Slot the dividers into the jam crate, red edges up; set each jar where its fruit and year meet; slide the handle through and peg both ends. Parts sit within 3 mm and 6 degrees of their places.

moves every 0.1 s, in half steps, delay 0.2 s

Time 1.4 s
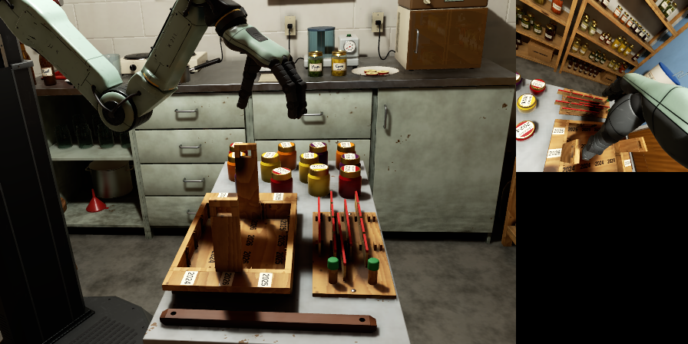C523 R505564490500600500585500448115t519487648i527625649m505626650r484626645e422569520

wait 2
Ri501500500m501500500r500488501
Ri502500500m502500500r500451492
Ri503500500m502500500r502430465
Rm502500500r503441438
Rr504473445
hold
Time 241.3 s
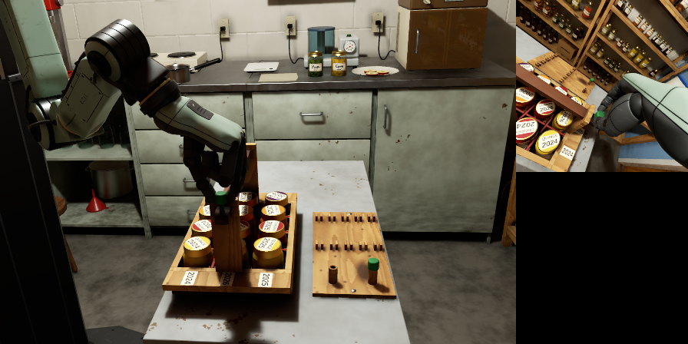C523 R483582423500600500599500490003t520542648i522573650m508554576r486551567e401564477

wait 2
R500504500t502513496i501486496
R500500500t500501500i500499500
Rt500499500i500501500
R500498500
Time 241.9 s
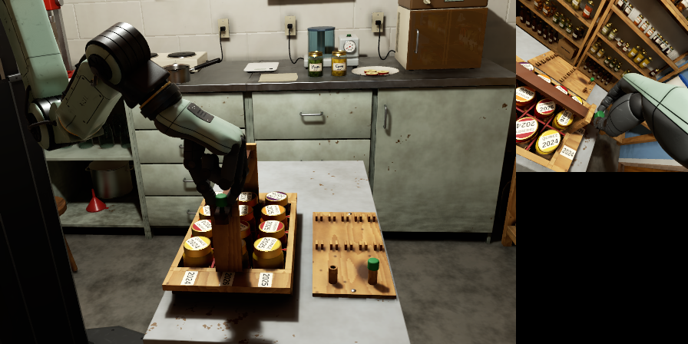C523 R483583423500600500599500490003t520542648i522574650m508554576r486551567e401564478

R500488500t500500499
R503476499t500499500i500500499
R512474499t500498500i500502500
R523480499t500496500m500499503r500499502
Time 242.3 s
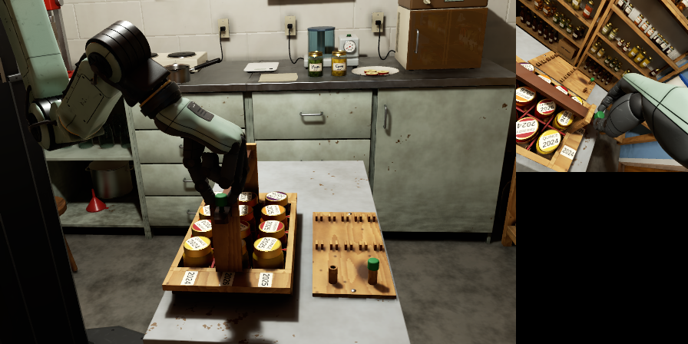C523 R483581423500600500599500490006t519540648i522576650m508554576r486551567e401564477

R529492497t500496500i499502500m500499507r500499506
R530502495m500498509r500498509
R519512499m500500507r500498508
R507518499t500499501i499500501m500500503r500499506
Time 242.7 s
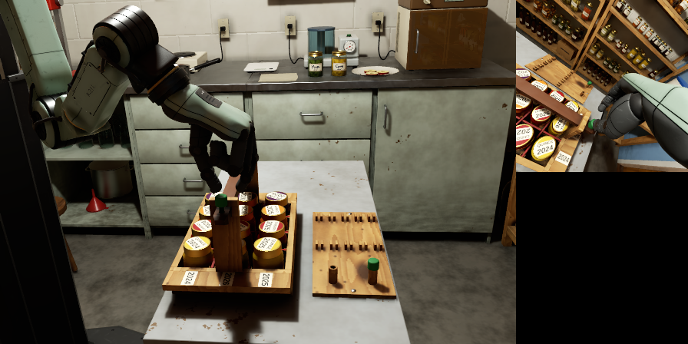C523 R488578422500600500599500490010t519536648i522578650m508552581r487550571e406562474

R498524499t500498501m500500503
R496530500i499500500m500500503
R498536499t499496501
R501540498t499494502
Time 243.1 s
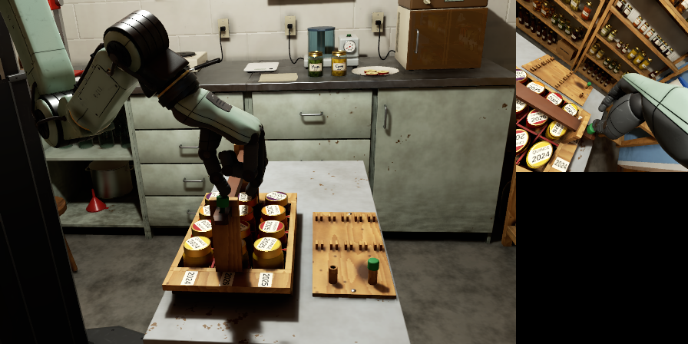C523 R490579422500600500599500490009t520537648i521578650m508552586r487549579e406562474

R501542498t499493502
Rt499493502
Rt499494501
Rt499494502
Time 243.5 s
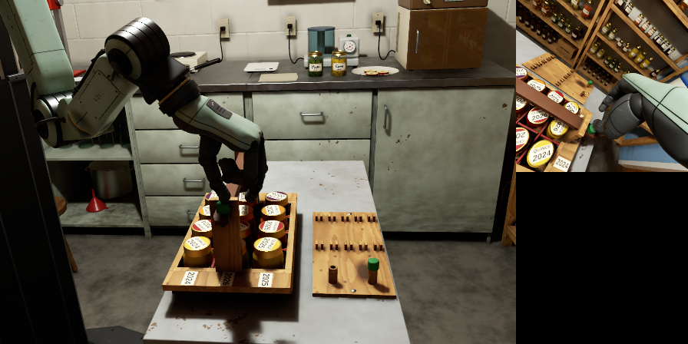C523 R490581422500600500599500490010t520536648i520578650m508552588r487549579e405562475

hold
hold
R504514502t499492501i500501500
R516510504t499491501i500502500
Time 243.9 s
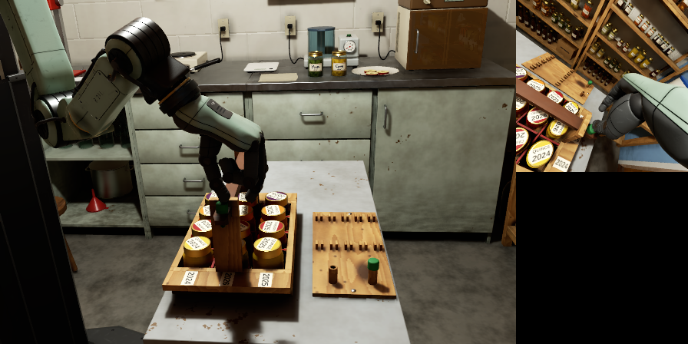C523 R490581422500600500599500490010t520536649i520578650m508552588r487549579e406562475

R543514505t500491501m500500501
R568524509r500500501
R586542512t502504500
R596548511t501506499
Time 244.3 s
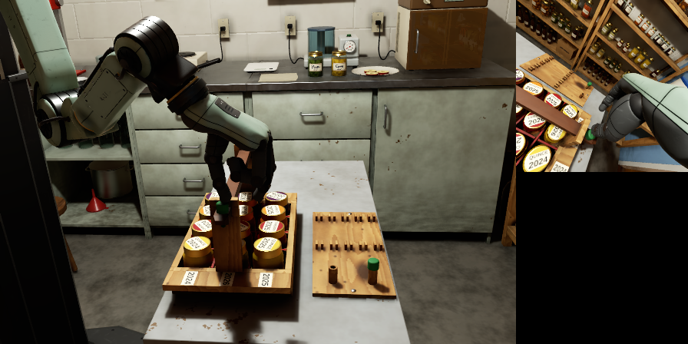C523 R494581423499600500599501490025t517522650i521580650m508552589r487549579e408561474

R595548513t501506499
R593546513t501505499
R594548512
R594550512t500502500
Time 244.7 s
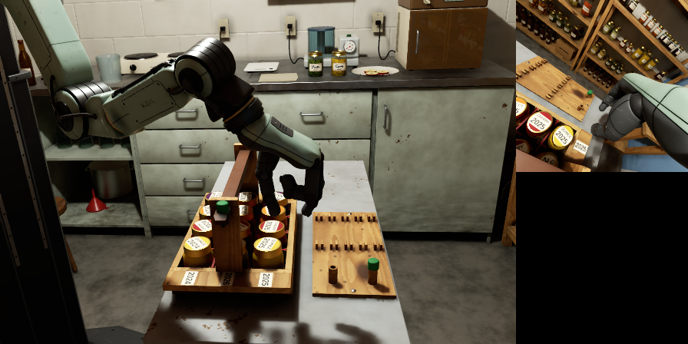C523 R517592425499600501599501490017t519530649i521580650m508552589r487549580e421556472

R586548510
R577544509
R563540509
R551536507
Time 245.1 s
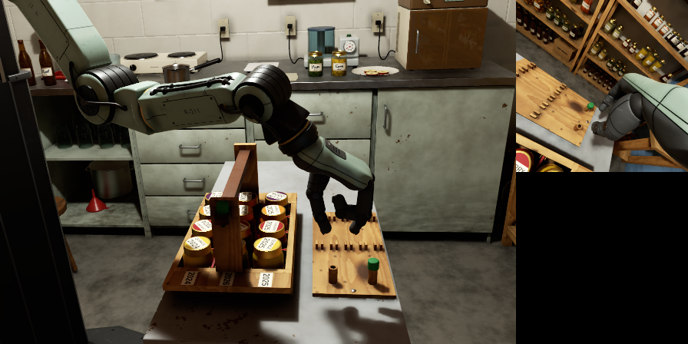C523 R534602427499600501600501490015t520532649i521580650m508552589r486549580e431549470

R536530505
R520522501
R507514499
hold
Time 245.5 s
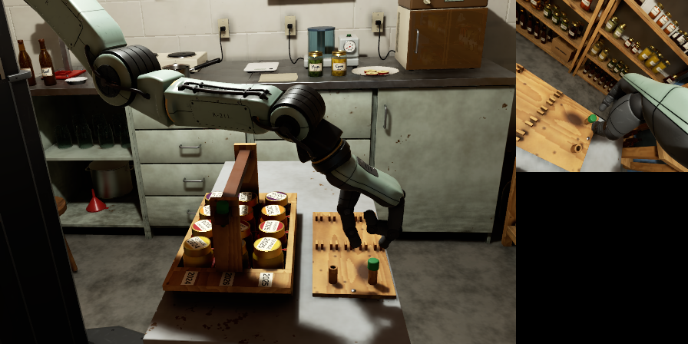C523 R546610429499600500600501490015t520532649i521580650m508552589r486549580e441541468

hold
hold
hold
R500510500
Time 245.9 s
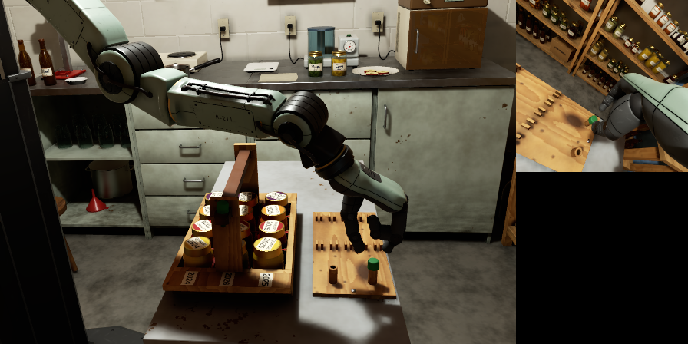C523 R547612429500600500599500490015t520532649i521580650m508552589r486549580e442540468

R500520500
R501526498
R501530498t500502500i500499500
R500524500t500505500i500496500
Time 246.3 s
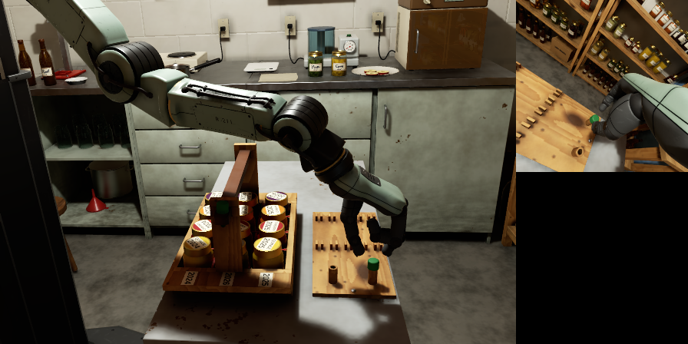C523 R547614429500600500599500490015t520532649i521580650m508552589r486549580e442540467

R500514500t500505500
R500506500t500505500i500496500
R500502500t500501500i500499500
Rt500507498i501493498m500500499r500500499
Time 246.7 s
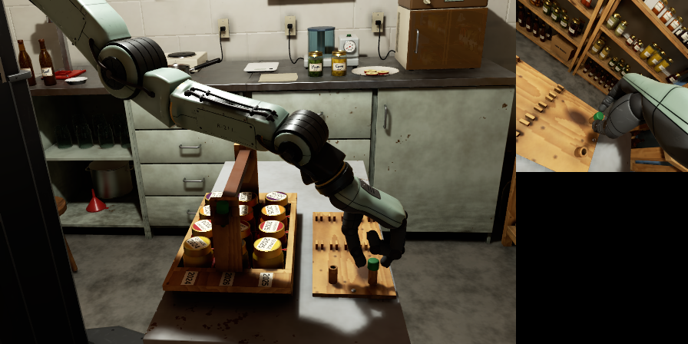C523 R547619429500600500599500490009t520536649i521577650m508552589r486549580e444538466

Rt500501500i500499500m500501500r500499500
Rt500501500
Rt501512497i502489497m500500499r500500498
Rt503523492i504478492m500500496r500500496
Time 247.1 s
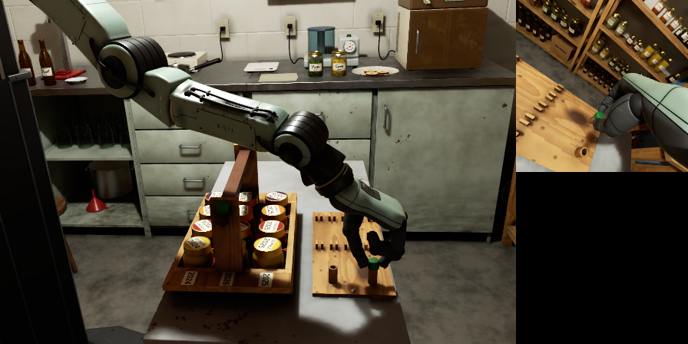C523 R547619429500600500599500490006t520539649i521575650m508552589r487548580e444538466

Rt503527489i505473489
Rm500500496r500500496
Rt503526490i503473489m500500496r500500497
Rm500500496r500500497
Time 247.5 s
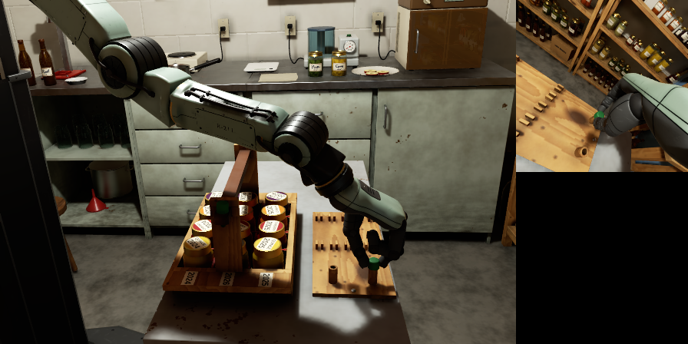C523 R547619429500600500599500490002t519542648i524574650m508553585r487548576e444538466

Rt505525490m500500496r500501497
R500498500i505475490m500500496r500501497
R500486500t505524491r500501497
R500470500m500500497r500501497
